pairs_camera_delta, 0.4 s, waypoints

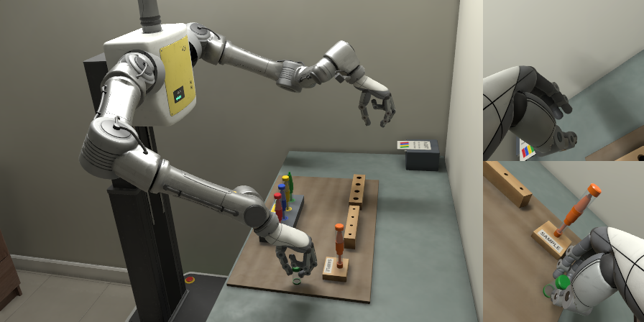R 139 273 1156, 10 90 42, 99 -4 -15, 13, tips 16 33 134, 26 63 135, 6 61 135, -11 44 69. L 421 -124 1448, 10 90 42, -95 -3 30, 28, tips 15 -29 134, 26 -72 136, 7 -73 135, -11 -44 71. Camera 793, -10 -90 -42

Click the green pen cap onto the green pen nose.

R: position x=-2 y=-16 z=-6 grip=-13 thumb thumb_x=+1 thumb_y=+15 thumb_z=-4 index index_x=-2 index_y=-8 index_z=-2 middle middle_x=+0 middle_y=-8 middle_z=-3 ring ring_x=+0 ring_y=+0 ring_z=-5 | L: position x=+0 y=+0 z=+0 grip=+1 thumb thumb_x=+0 thumb_y=+0 thumb_z=+0 index index_x=+0 index_y=+0 index_z=+0 middle middle_x=+0 middle_y=+1 middle_z=-1 ring ring_x=+0 ring_y=+0 ring_z=+0
